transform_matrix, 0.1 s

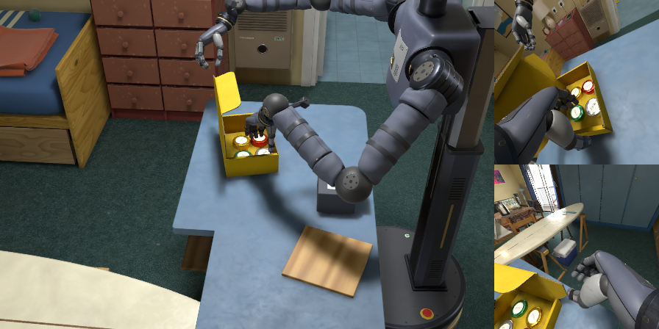R 682 -216 229, -12 66 -74, 99 15 -3, 22, tips 15 28 124, 21 65 125, 4 66 126, -12 66 122, -27 68 109. L 504 62 114, 0 0 -100, -41 91 0, 68, tips 15 -5 125, 21 -89 126, 4 -88 125, -12 -89 122, -27 -90 109. Base. Camera 505 1546 1236, 3 -77 -63, -100 -2 -2
right matrix: -0.092 0.988 -0.123 0.682 0.737 0.151 0.659 -0.216 0.669 -0.030 -0.742 0.229; gripper: 0.022; thumb: 0.015 0.028 0.124; index: 0.021 0.065 0.125; middle: 0.004 0.066 0.126; ring: -0.012 0.066 0.122; little: -0.027 0.068 0.109
left matrix: -0.911 -0.413 -0.002 0.504 -0.413 0.911 0.002 0.062 0.001 0.003 -1.000 0.114; gripper: 0.068; thumb: 0.015 -0.005 0.125; index: 0.021 -0.089 0.126; middle: 0.004 -0.088 0.125; ring: -0.012 -0.089 0.122; little: -0.027 -0.090 0.109
base: 0.000 0.000 0.000

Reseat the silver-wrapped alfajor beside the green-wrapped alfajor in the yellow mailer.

right matrix: -0.092 0.988 -0.123 0.681 0.737 0.151 0.659 -0.216 0.670 -0.030 -0.742 0.229; gripper: 0.021; thumb: 0.015 0.029 0.124; middle: 0.004 0.065 0.126; little: -0.028 0.069 0.109
left matrix: -0.957 -0.291 0.002 0.507 -0.291 0.957 0.000 0.025 -0.002 0.000 -1.000 0.102; index: 0.021 -0.089 0.125; ring: -0.012 -0.089 0.121
